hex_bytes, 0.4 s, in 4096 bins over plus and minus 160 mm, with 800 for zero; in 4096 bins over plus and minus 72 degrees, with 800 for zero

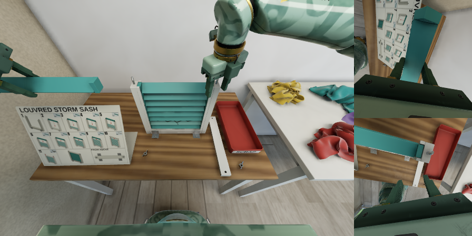R 134 245 330, 7 99 12, 89 -12 44, 54. L -421 203 293, 0 91 42, 0 -42 91, 42. Base. Head 0 50. Camera 1321, 0 77 64, 100 0 0

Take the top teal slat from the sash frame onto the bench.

B915757E67218DF40C837800800800800800800B43800800800800800
